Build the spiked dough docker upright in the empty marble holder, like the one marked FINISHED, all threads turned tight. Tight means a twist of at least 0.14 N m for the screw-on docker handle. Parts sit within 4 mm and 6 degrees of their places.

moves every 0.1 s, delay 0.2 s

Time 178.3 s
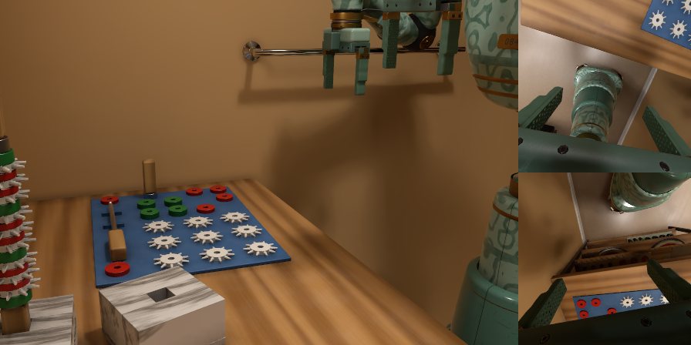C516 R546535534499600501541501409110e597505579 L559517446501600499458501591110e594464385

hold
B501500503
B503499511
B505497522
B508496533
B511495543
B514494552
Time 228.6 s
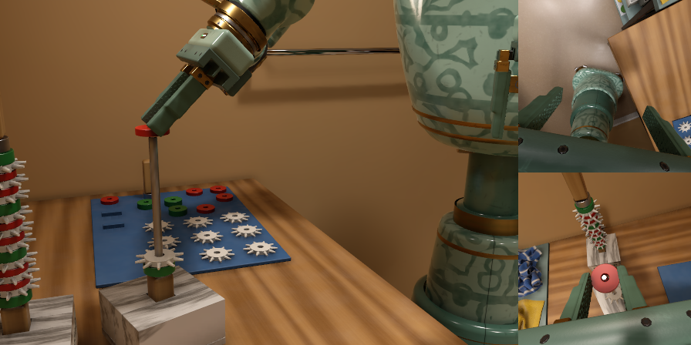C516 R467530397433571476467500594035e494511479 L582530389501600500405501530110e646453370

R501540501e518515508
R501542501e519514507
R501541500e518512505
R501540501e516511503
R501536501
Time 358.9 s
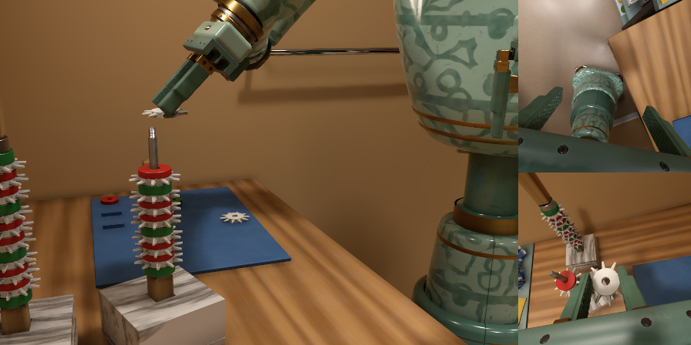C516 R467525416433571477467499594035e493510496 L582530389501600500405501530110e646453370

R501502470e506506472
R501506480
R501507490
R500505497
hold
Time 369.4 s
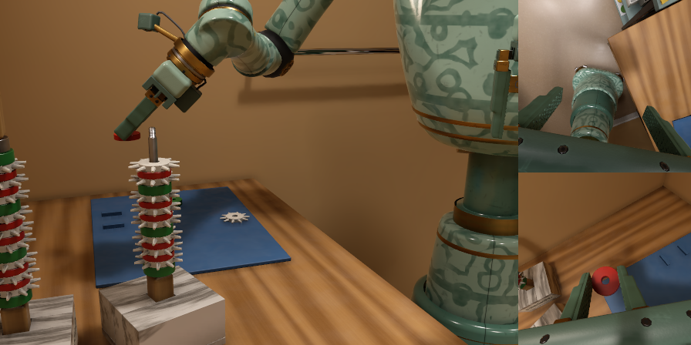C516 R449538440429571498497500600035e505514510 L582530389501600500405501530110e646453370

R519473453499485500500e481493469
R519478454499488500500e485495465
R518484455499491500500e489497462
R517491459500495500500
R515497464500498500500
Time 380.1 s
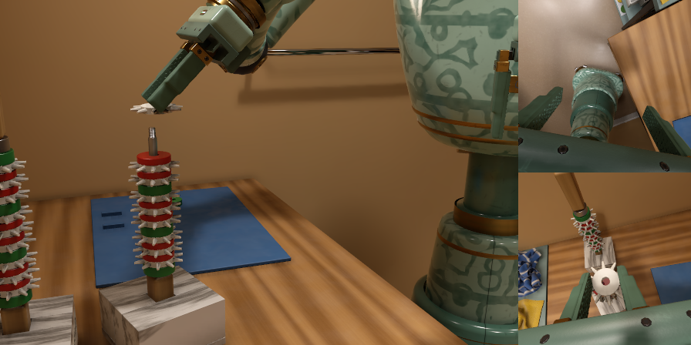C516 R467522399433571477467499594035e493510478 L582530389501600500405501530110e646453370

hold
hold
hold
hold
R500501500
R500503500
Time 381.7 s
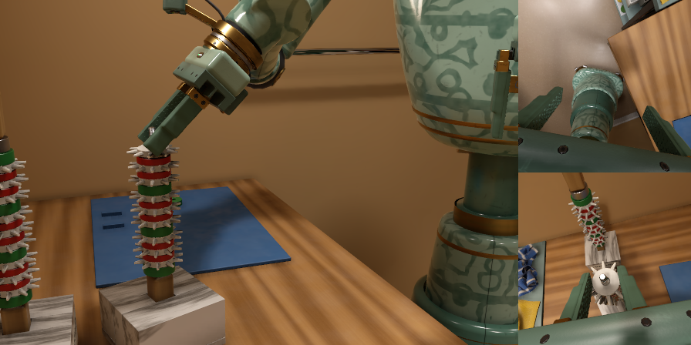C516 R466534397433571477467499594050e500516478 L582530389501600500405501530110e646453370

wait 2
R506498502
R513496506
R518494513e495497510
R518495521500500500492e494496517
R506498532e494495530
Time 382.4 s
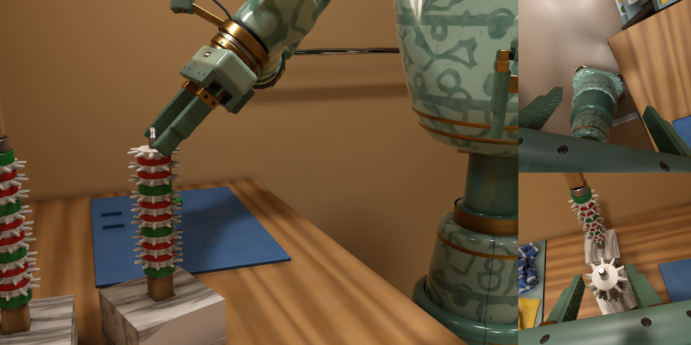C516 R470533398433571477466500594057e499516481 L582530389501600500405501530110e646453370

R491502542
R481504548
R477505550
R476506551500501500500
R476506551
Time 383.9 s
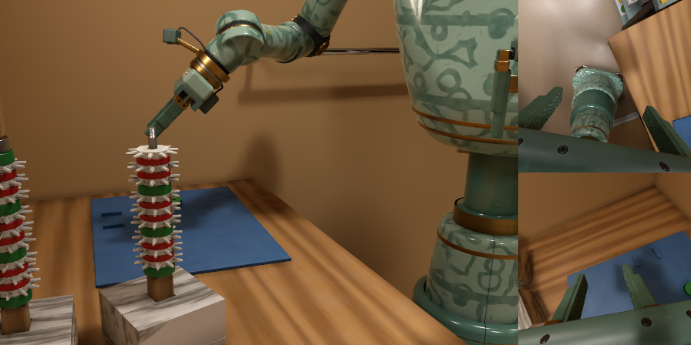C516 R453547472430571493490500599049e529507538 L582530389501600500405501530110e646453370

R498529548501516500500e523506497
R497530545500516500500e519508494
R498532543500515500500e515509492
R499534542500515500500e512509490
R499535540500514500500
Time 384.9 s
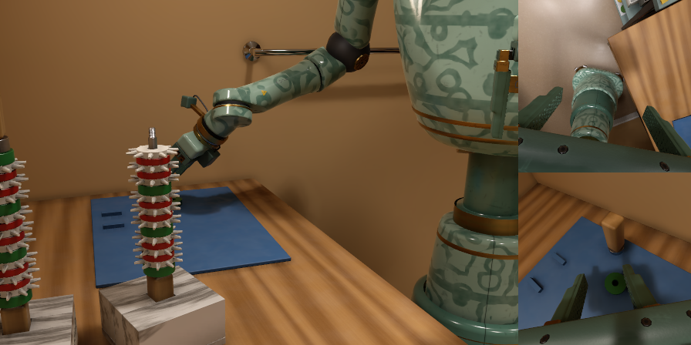C516 R452580520437571531545500589049e548515531 L582530389501600500405501530110e646453370

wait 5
R500499500
hold
hold
R500504500
R499510500
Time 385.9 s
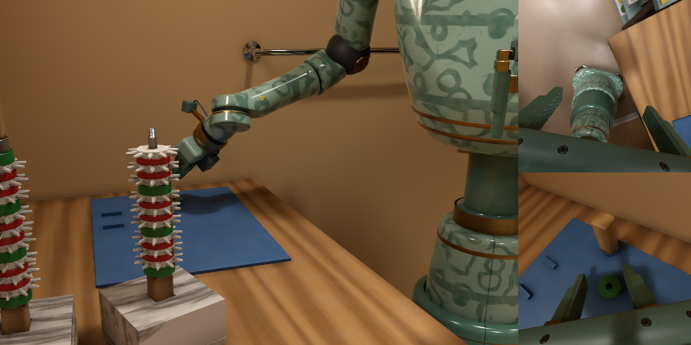C516 R452582521437571533546500589049e548515531 L582530389501600500405501530110e646453370

R499516499
R500519499499501500500
R501518500
R501515500
R500511500
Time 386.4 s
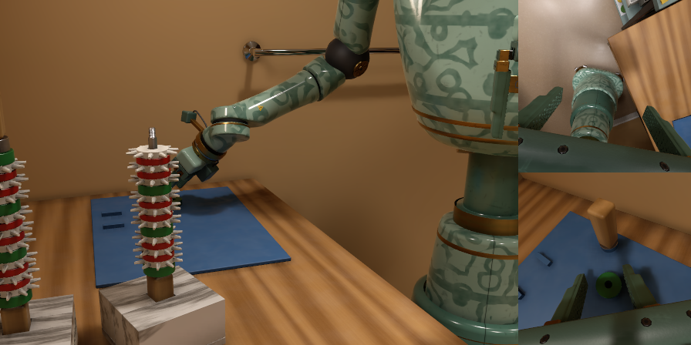C516 R451589521438571533547500588049e546518527 L582530389501600500405501530110e646453370

R500508500
hold
hold
R501500501500500500460
R501500501500500500460
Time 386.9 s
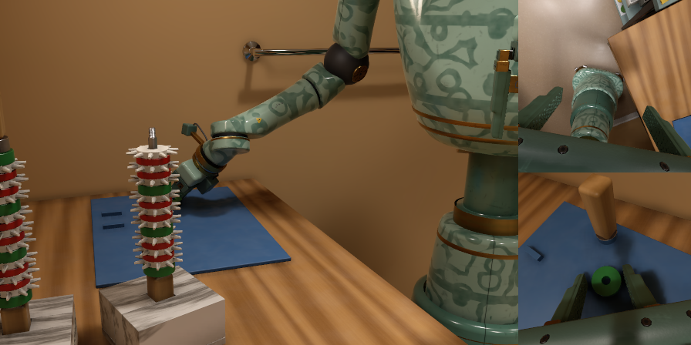C516 R451594521438571533547501588049e546520524 L582530389501600500405501530110e646453370

R500500500500500500465
R500500500
hold
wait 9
R501494499
R501487496500498500500
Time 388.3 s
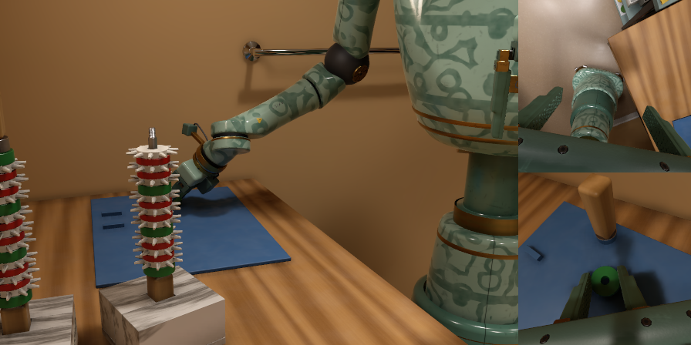C516 R451594521437571533547501588035e546520524 L582530389501600500405501530110e646453370

R501478486500495500500
R502471476500492500500e503490514
R503469464500487501500e502490514
R504470455500484501500e500491512
R505471452500483500500
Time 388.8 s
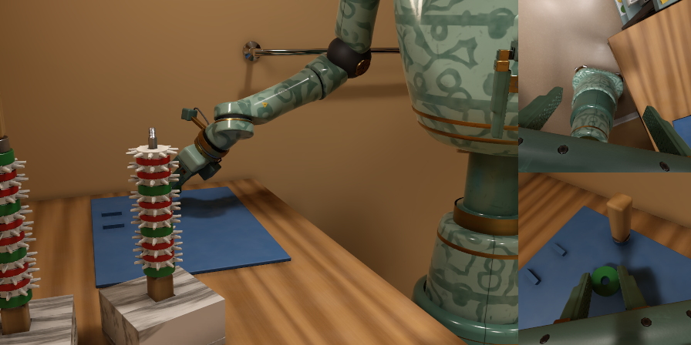C516 R453581510434571525535501594035e548516530 L582530389501600500405501530110e646453370

R505470451500482500500
R505470450500482500500
R505471451500482500500
R505470451500482500500
R505470451499483500500
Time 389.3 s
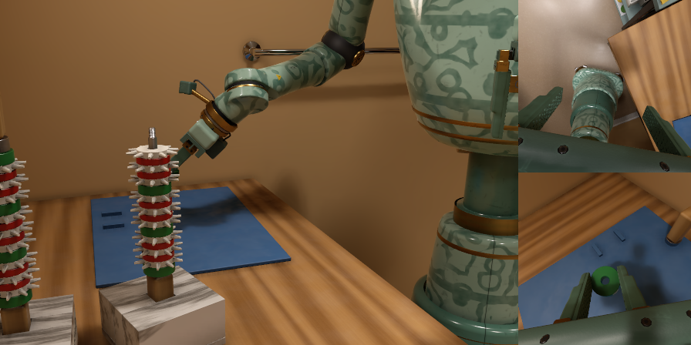C516 R456565484429570502503500600035e543512535 L582530389501600500405501530110e646453370

R506471451499483500500
R506470450500483500500e466495498
R506470451500485500500
R506471452500488500500
R507471453500493499500
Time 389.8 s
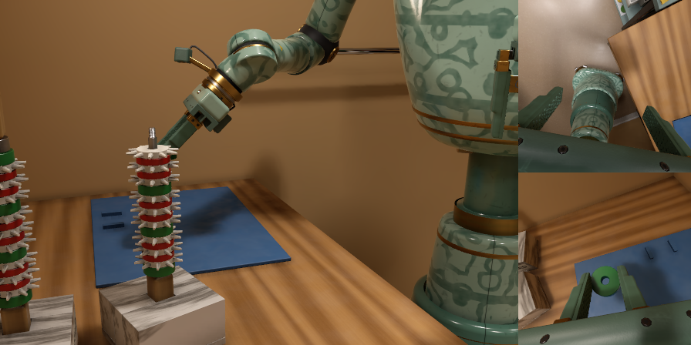C516 R459550459431570482475500597035e531510535 L582530389501600500405501530110e646453370

R507470454e459506467
R506470453499499500500e458504460
R506471453e459501455
R507471454e460497451
R507472455
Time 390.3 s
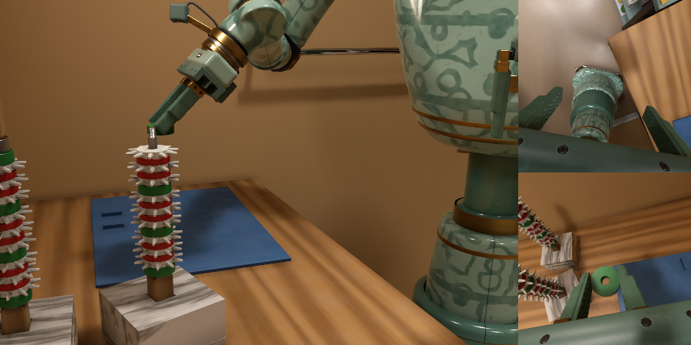C516 R463533431433570476466500594035e505512514 L582530389501600500405501530110e646453370

R507477455
R507483455
R507490456
R507497460e500501460
R505502471e504503472
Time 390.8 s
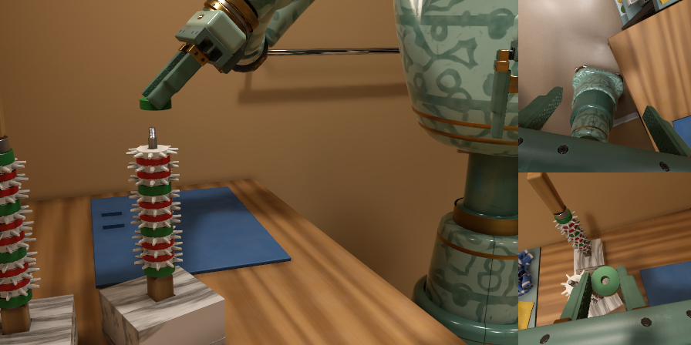C516 R465522409432570477467499594035e493510491 L582530389501600500405501530110e646453370

R504506482
R502507491
R501505497
hold
hold
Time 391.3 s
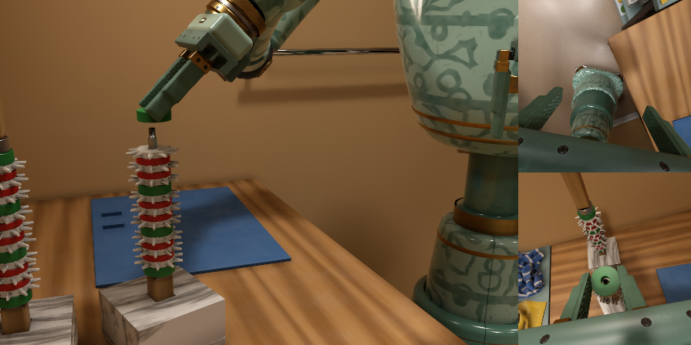C516 R467524397433570476467500594035e495512477 L582530389501600500405501530110e646453370

hold
R500500500
R499501499
R499502498
R499504499500499500500
R499507500
R500509500
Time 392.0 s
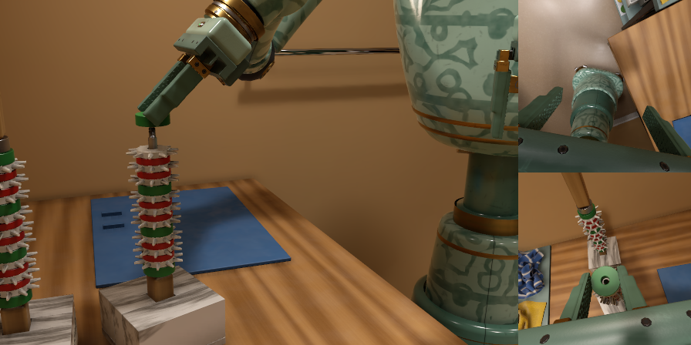C516 R466525396433570476467500594035e496513477 L582530389501600500405501530110e646453370

R501510500
R501510500
R500508501
R500506501500500500514
hold
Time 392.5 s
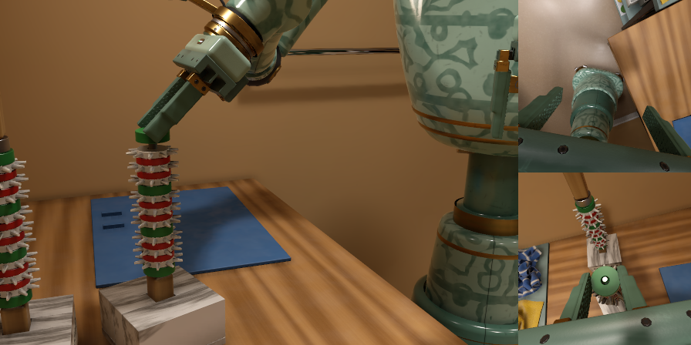C516 R466531396433570476466500594035e499515478 L582530389501600500405501530110e646453370

hold
hold
hold
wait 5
R506497503
R512496506
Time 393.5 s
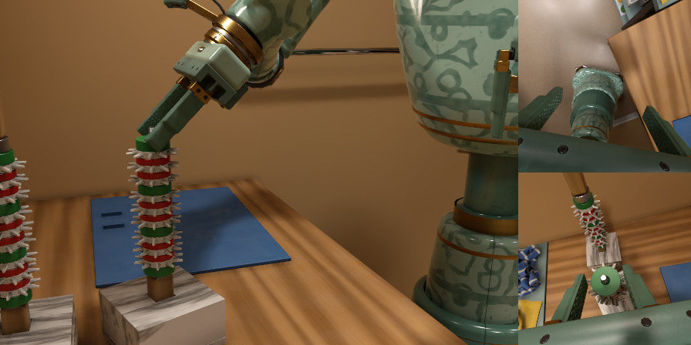C516 R466532396433570476466500594049e499516479 L582530389501600500405501530110e646453370

R518495512502498499500e493495507
R519494519506495498506
R509497529512489496500
R495501538517484494500
R485504544517483494500e489484542
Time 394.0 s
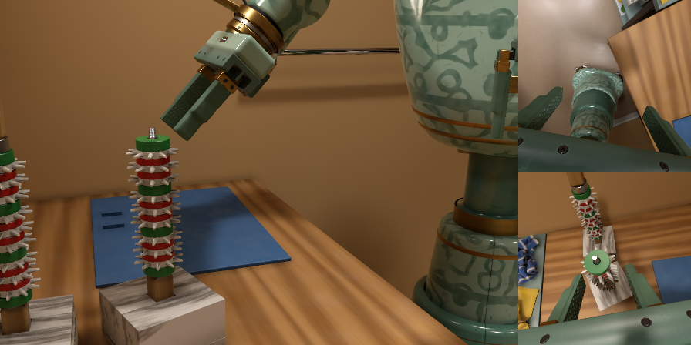C516 R474529405437574477458493590055e494512485 L582530389501600500405501530110e646453370

R480507546515484494500e506497544
R478509547512486495500e521508541
R477510547510488496500e530514535
R476511547510489497500e533514528
R477513548509489497500e533513522
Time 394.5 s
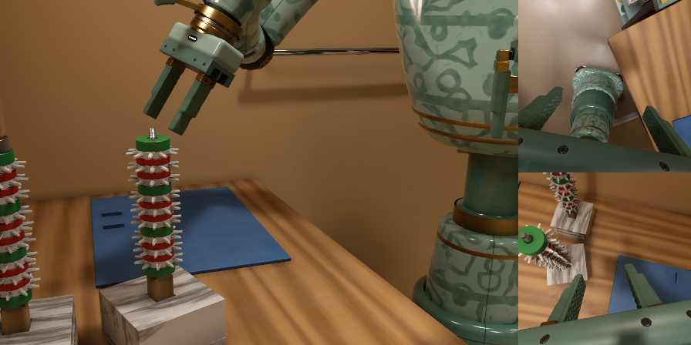C516 R465533427451585481434478572055e496510503 L582530389501600500405501530110e646453370

R480515548508489496500e533513516
R482517549508490496500e533513511
R484519549508490497500e533514502
R485521549508489497500e531516494
R486521549507489496500e525514490
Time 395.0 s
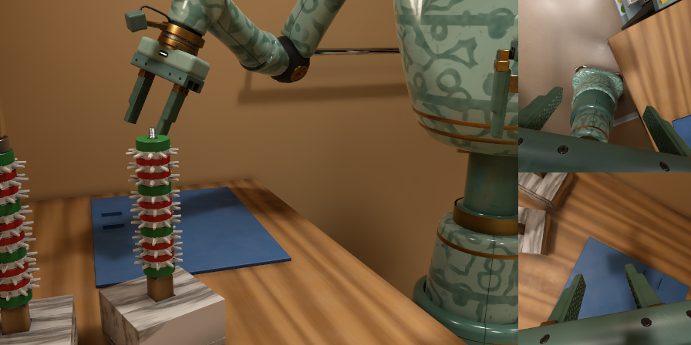C516 R453542455462591485418474551055e518519514 L582530389501600500405501530110e646453370

R487522550507489495500e518510489
R488521550507488495500e511507491
R490520550507487495500e504504494
R492520550507486494500e499500499
R494519550507484493500e495497503
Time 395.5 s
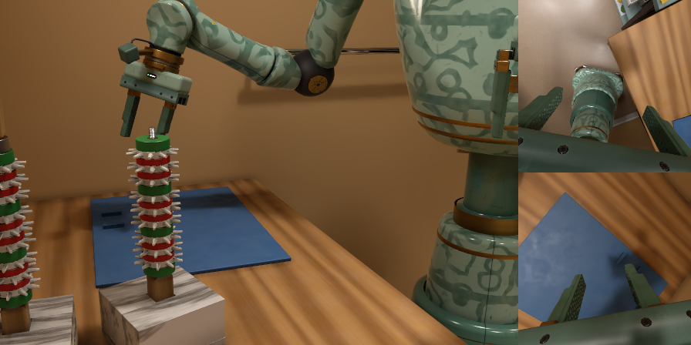C516 R446553482473596489407477528055e526524510 L582530389501600500405501530110e646453370

R494518551507483493500e491495506
R494517552507483493500e488493508
R493514552506483493500e484491509
R492513552505484493500e480488509
R491512551505485493500e478486510
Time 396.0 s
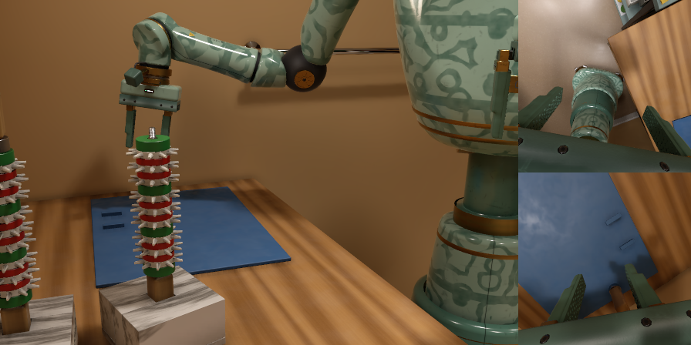C516 R442562510488599494401488495055e521521514 L582530389501600500405501530110e646453370

R491510548505486494500e477485509
R493507537504489495500e480488503
R496504523502492497500e486492498
R498502511e493497498
R500501503501499499500
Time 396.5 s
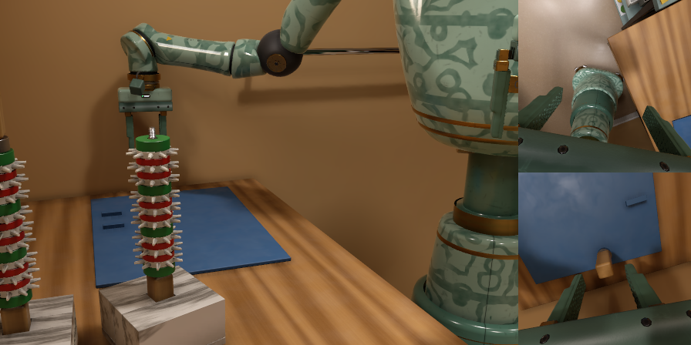C516 R438566531499600499404499473055e511515517 L582530389501600500405501530110e646453370

hold
hold
R500506500501500501500
R500512499e500506488
R501520498500499501500e498508482
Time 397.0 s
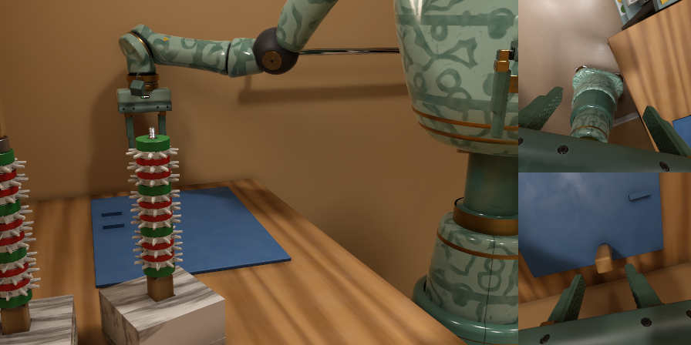C516 R438567532500600500404500470055e509514517 L582530389501600500405501530110e646453370

R501525498501499501500
R501525499
R501522500
R500515500500500500500
R500509500e496500493
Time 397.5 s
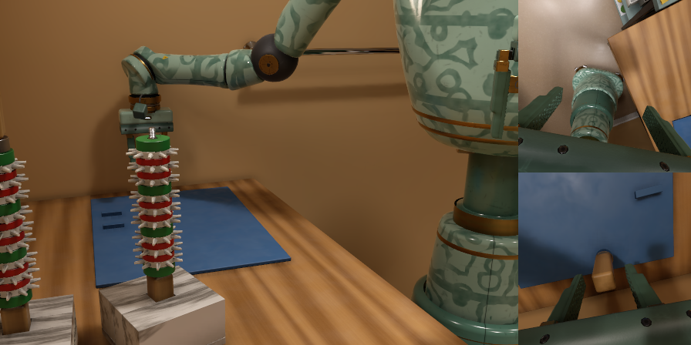C516 R438579532499600501405499470055e508516509 L582530389501600500405501530110e646453370

hold
hold
hold
R500500500500500500460
R500500500500500500460
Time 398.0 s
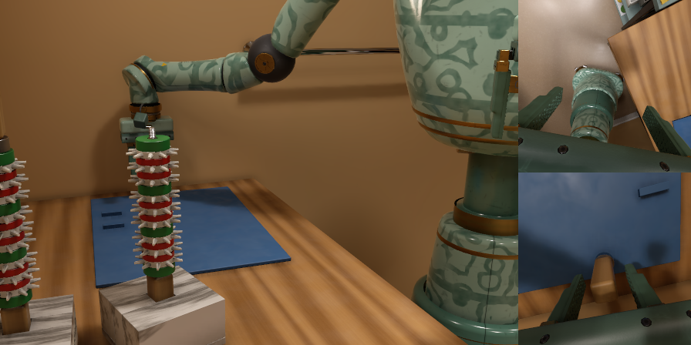C516 R438583532499600501405499470055e507516507 L582530389501600500405501530110e646453370

R500500500500500500460
R500499500500500500475
hold
hold
R500493500
R501485498
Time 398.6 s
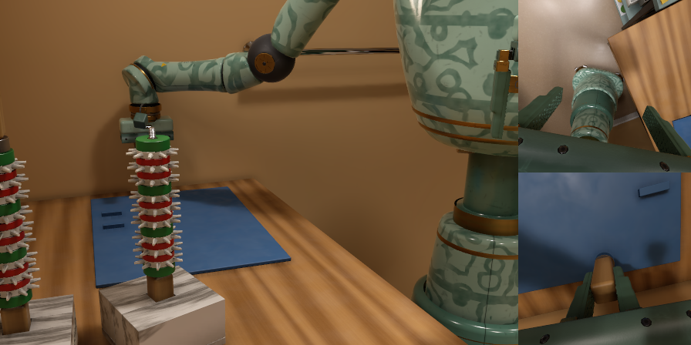C516 R438583532499600501405499470025e506516507 L582530389501600500405501530110e646453370

R503478490500499500500
R504472479500498500500
R506471466499498500500
R509474456499497499500
R510475451499496499500
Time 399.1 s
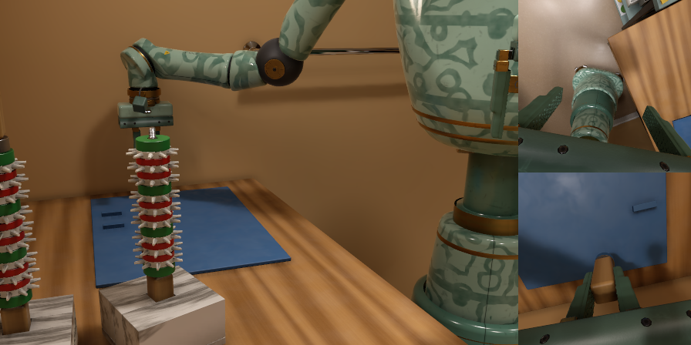C516 R440571523498600501405498468025e512519508 L582530389501600500405501530110e646453370

R510475451499497499500
R510476452499497499500
R509476451499496500500
R509475450499496500500
R509474450499497499500
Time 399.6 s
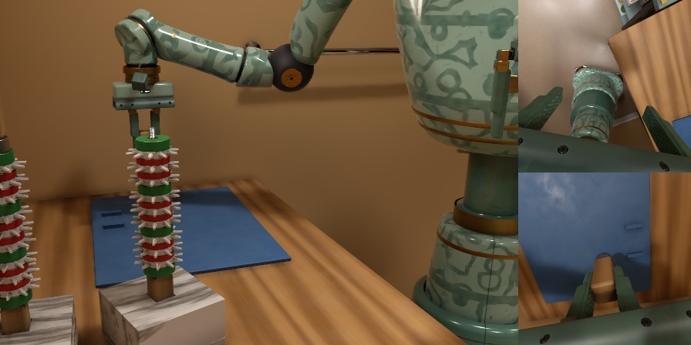C516 R444559499498600501408499462025e516521507 L582530389501600500405501530110e646453370

R509475451499497499500
R509475451499497499500
R510475452499497500500
R510474451499496500500
R509474450499496499500
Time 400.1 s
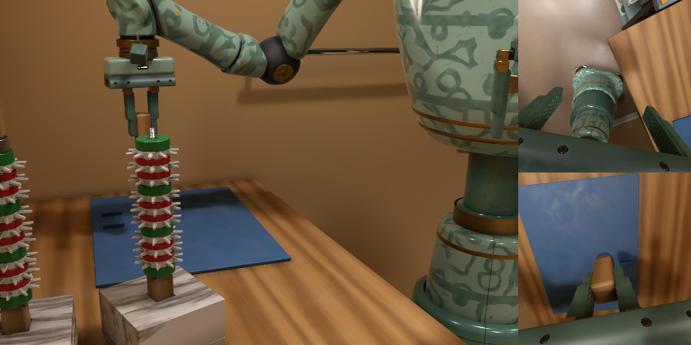C516 R450544470498600501410499456025e507516507 L582530389501600500405501530110e646453370

R509474450499496499500
R509475450499497500500
R509474451499497500500
R509474451499496499500
R510474450499496499500
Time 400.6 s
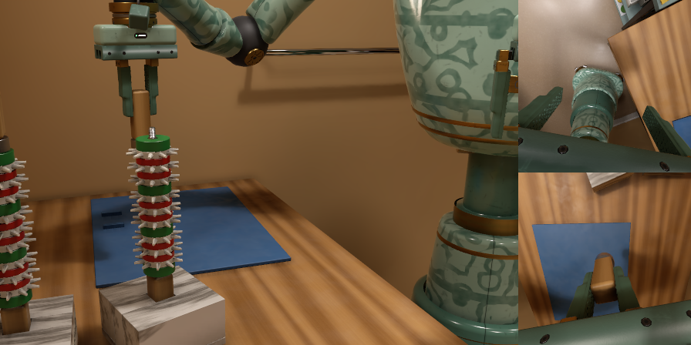C516 R454532445499600501413499450025e494508501 L582530389501600500405501530110e646453370

R510474450499497500500
R509474451499497500500
R509474452499497500500
R508475455499497500500
R506480466499497500500
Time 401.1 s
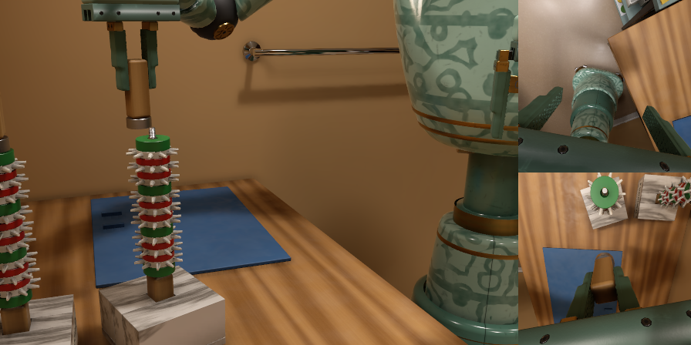C516 R459519419500600501417500444025e480496484 L582530389501600500405501530110e646453370

R504487478
R501494489
R500497497499500500500
hold
hold
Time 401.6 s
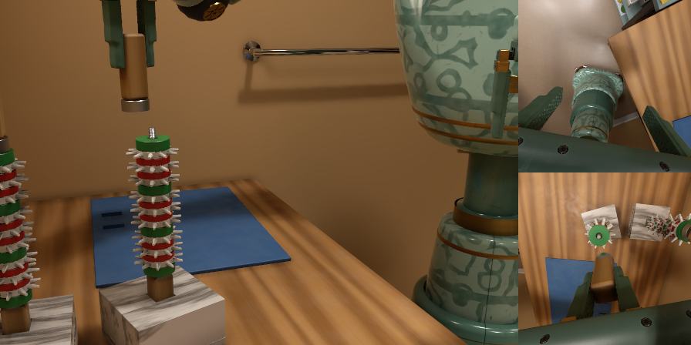C516 R462512405500600500419500442025e477488469 L582530389501600500405501530110e646453370

R503500497
R506501492
R510502487
R513503484
R512504486
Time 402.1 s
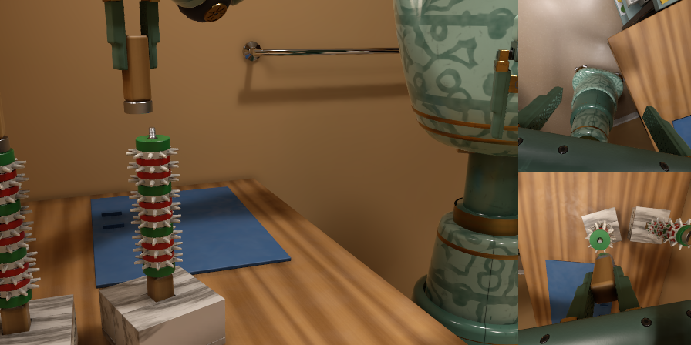C516 R463512403500600500419500442025e478488468 L582530389501600500405501530110e646453370

R508504491
R504505496
R501506499
R500505500
R501504500
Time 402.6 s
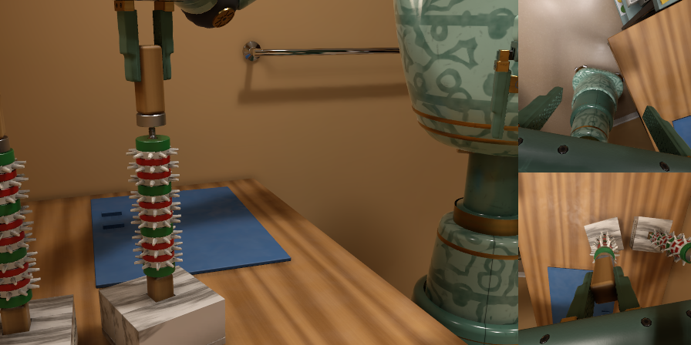C516 R468515398500600500419500442025e480490462 L582530389501600500405501530110e646453370

R501503501
hold
R500501501
hold
hold
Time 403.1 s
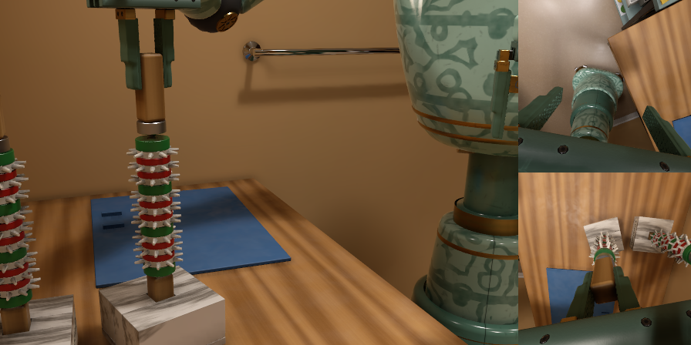C516 R468517398499600500419499442025e481492462 L582530389501600500405501530110e646453370

R500501500500522500500
R500501500500545500500
R500501500500553500500
R500501500500554500500
R500501500500554500500
R500501501500554500500
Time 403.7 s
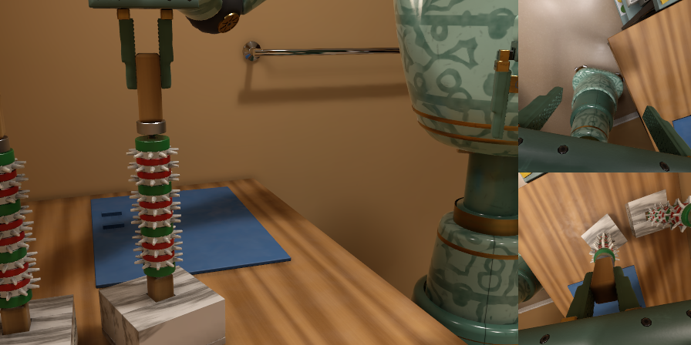C516 R468517398500600500400500501025e482493462 L582530389501600500405501530110e646453370

R500501501500554500500
R500501500500554500500
R500501500500554500500
R500501500500554500500
R500501500500554500500
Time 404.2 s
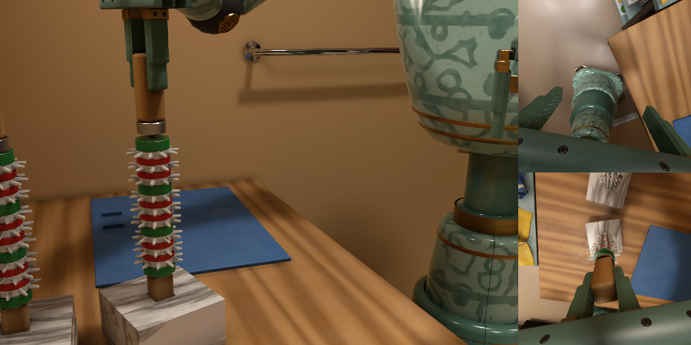C516 R468517398500600500448500585025e482493462 L582530389501600500405501530110e646453370

R500501500500554501500
R500501500500554501500
R500501500500554501500
R500501501500554501500
R500501501500554500500
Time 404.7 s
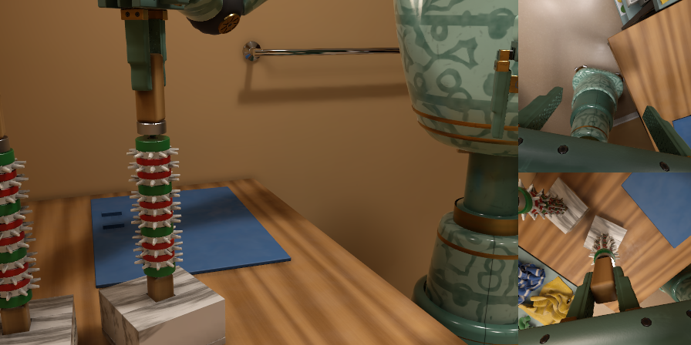C516 R468517397500600499545500589025e482493462 L582530389501600500405501530110e646453370

R499501501500554500500
R500501500501554500500
R500501500501554500500
R500501501501554500500
R500501501501554500500
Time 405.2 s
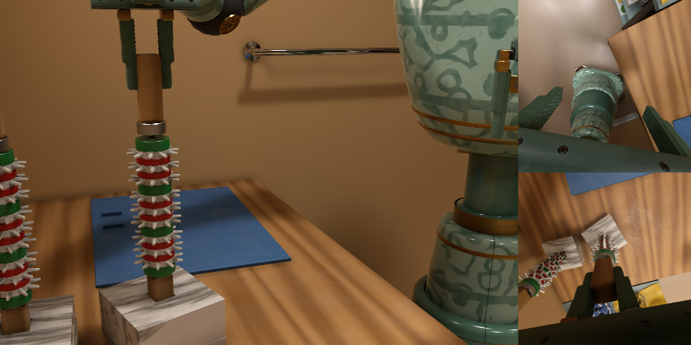C516 R468517397500600499600500509025e482493462 L582530389501600500405501530110e646453370

R500501501501551500500
R500501501501539500500
R500501501501526500500
R500501501501520500500
R500501501501518500500
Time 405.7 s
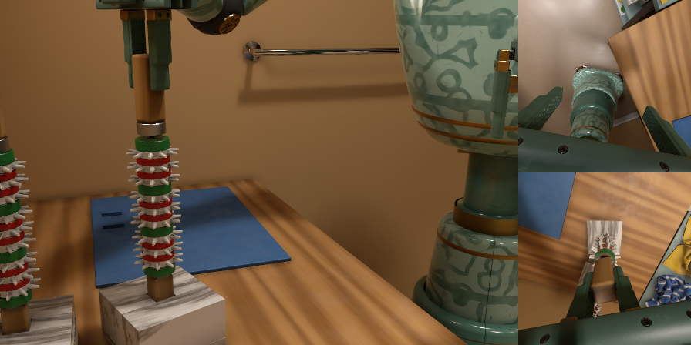C516 R468517398499600499572500430025e482493462 L582530389501600500405501530110e646453370

R500501501501518500500
R500501501501516500500
R500501501501510500500
hold
hold
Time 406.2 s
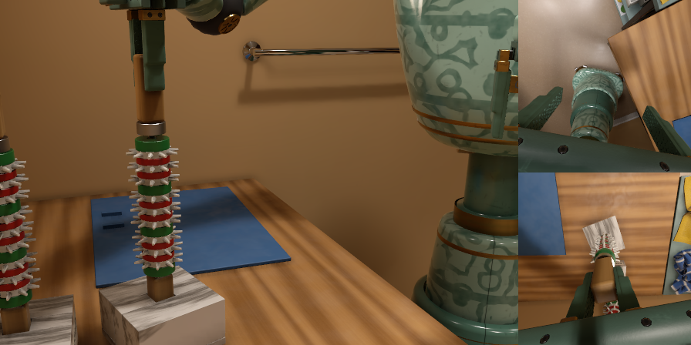C516 R468517398499600499546500411025e482493462 L582530389501600500405501530110e646453370

R500499500500500500500
hold
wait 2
R500500501500500500519
hold
hold
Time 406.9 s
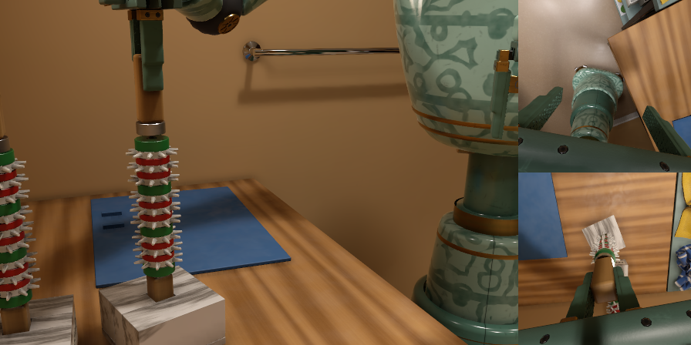C516 R467517397499600499545500411025e482493462 L582530389501600500405501530110e646453370

R501499500
R501499500500498500500
R500500501500482500500
R500501501501462500500
R500501501501451501500
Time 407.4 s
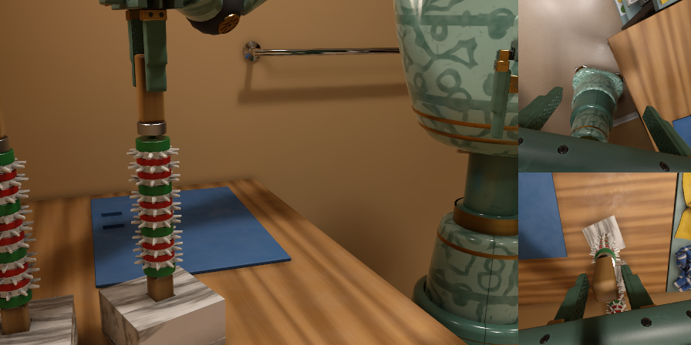C516 R468517398500600500549500413044e482493462 L582530389501600500405501530110e646453370

R500500501500449500500
R501499500500448500500
R500499500500449500500
R500500500500449500500
R500500501500448500500
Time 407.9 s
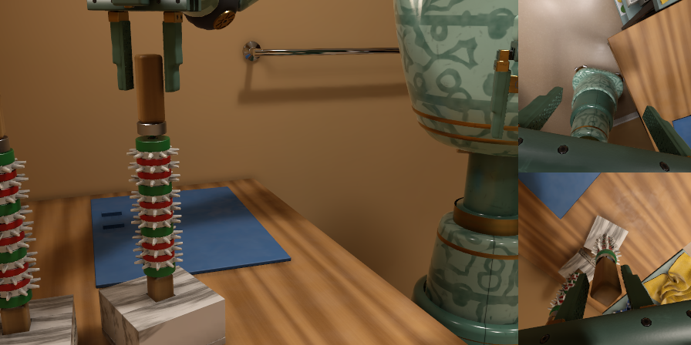C516 R467517398499600500600501496044e481491463 L582530389501600500405501530110e646453370

R501499501500448500500
R501499500500448500500
R500500500500449500500
R500500500499449500500
R500500500499449501500
